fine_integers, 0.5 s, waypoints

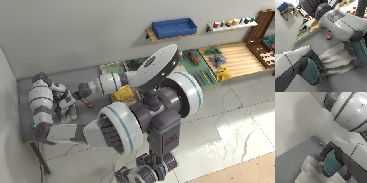R 595 284 31, 6 28 -96, 19 94 29, 22, tips 21 36 153, 30 79 154, 6 79 154. L 736 245 30, 1 11 -99, 16 98 11, 22, tips 21 -37 153, 30 -79 155, 6 -79 154. Base. Camera -381 511 1531, 45 -42 -78, -58 -81 10
59458,28401,3148,3002,30633,4484,2231,2121,3631,15320,2954,7866,15427,585,7938,15430,73602,24550,2977,2500,31235,1698,2215,2141,-3673,15329,3008,-7943,15479,593,-7913,15442,0,0,0

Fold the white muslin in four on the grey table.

58913,28087,8746,5237,30511,3375,2264,2110,3588,15292,2937,7906,15446,588,7956,15430,74152,25831,8758,399,31434,1311,2241,2151,-3652,15371,2966,-7961,15479,598,-7954,15461,-8,7,-1
